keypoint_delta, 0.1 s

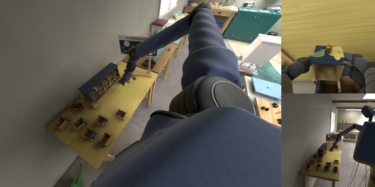R -155 710 700, -31 92 24, -62 0 -78, 65, tips 0 -44 176, 15 43 178, -15 43 178. Base. Camera 864, 0 80 60, 100 0 0

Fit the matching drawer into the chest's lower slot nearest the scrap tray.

R490497534472500484507500497t500514497i500489498m500487498
